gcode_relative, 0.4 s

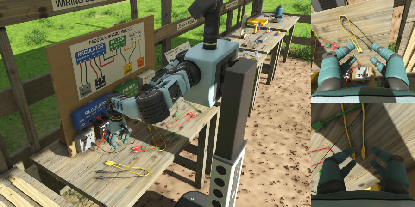R 415 -12 77, -1 0 -100, 67 74 -1, 36, tips 19 -26 131, 19 26 131, -19 26 131, -19 -26 131. L 296 402 236, 7 -1 -100, 17 99 0, 35, tips 19 26 131, 19 -26 131, -19 -26 131, -19 26 131. Base. Camera -411 1101 992, 50 -71 -49, -82 -57 -2

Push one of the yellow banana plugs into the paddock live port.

T1 G91 G1 X-1.1 Y0.7 Z-6.6 A0.0 B-0.4 C0.0 S21.5
T1 M100 (thumb) 0.0 11.0 0.0
T1 M100 (index) 0.0 -10.1 0.1
T1 M100 (middle) 0.0 -9.6 0.1
T1 M100 (ring) 0.0 10.1 0.1
T2 G91 G1 X-0.4 Y-0.2 Z0.2 A0.0 B0.0 C0.0 S35.6
